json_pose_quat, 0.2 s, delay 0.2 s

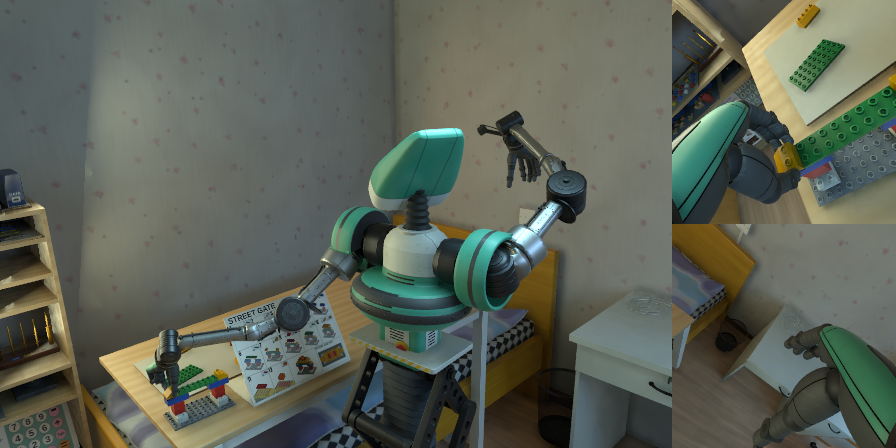R 529 -22 601, 0 0 -100, 100 0 0, 96, tips 15 -12 123, 21 106 124, 4 106 125, -13 107 122, -28 104 102. L -468 523 103, 2 -1 -100, -16 -99 0, 26, tips 15 -27 124, 23 -68 125, 6 -68 124, -10 -43 56, -22 -42 51. Base. Camera -1094 -799 971, 68 68 -27, 69 -72 -4
{"right": {"position": [0.529, -0.022, 0.601], "rotation": [0.001, -0.707, -0.707, 0.002], "gripper": 0.096, "thumb": [0.015, -0.012, 0.123], "index": [0.021, 0.106, 0.124], "middle": [0.004, 0.106, 0.125], "ring": [-0.013, 0.107, 0.122], "little": [-0.028, 0.104, 0.102]}, "left": {"position": [-0.468, 0.523, 0.103], "rotation": [0.003, 0.997, -0.079, 0.012], "gripper": 0.026, "thumb": [0.015, -0.027, 0.124], "index": [0.023, -0.068, 0.125], "middle": [0.006, -0.068, 0.124], "ring": [-0.010, -0.043, 0.056], "little": [-0.022, -0.042, 0.051]}, "base": [0.000, 0.000, 0.000]}

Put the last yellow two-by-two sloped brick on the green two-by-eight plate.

{"right": {"position": [0.528, -0.020, 0.602]}, "left": {"position": [-0.469, 0.522, 0.092], "rotation": [0.005, 0.997, -0.078, 0.014], "gripper": 0.011, "thumb": [0.018, -0.055, 0.114], "index": [0.021, -0.053, 0.120], "middle": [0.006, -0.054, 0.119], "little": [-0.021, -0.041, 0.052]}}
